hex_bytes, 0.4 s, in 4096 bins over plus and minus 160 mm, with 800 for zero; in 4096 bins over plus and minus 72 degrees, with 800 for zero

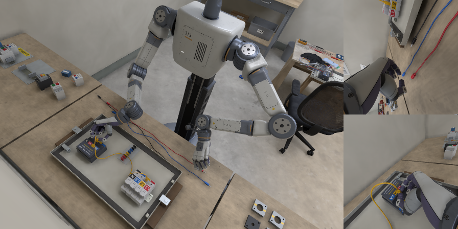R -232 852 517, -28 63 -73, -95 -6 31, 0, tips 16 36 107, 19 55 109, 6 45 62, -10 43 56, -22 42 51. L 285 896 442, 50 79 -36, 59 0 81, 6, tips 18 -32 106, 18 -62 108, 6 -43 74, -10 -40 66, -21 -39 60. Base. Camera 942, 11 76 64, 99 -14 0

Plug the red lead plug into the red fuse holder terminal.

78B7F6860800800800FFF800800800800800800800800800800800800800800800800800800800800800EFA800800800800800800800800800800800800800800800800800800
